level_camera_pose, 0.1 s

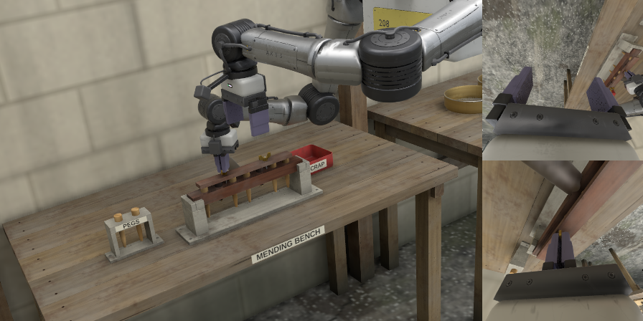R -138 685 1572, 0 100 0, 96 0 -27, 3. L -42 425 1187, 0 100 0, -50 0 87, 94. Base. Camera 862, -5 39 92, 99 13 0
R466671643500600500596500473003 L490606547500600500450500587094 B500500500

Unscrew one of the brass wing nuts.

R466671643500600500596500528000
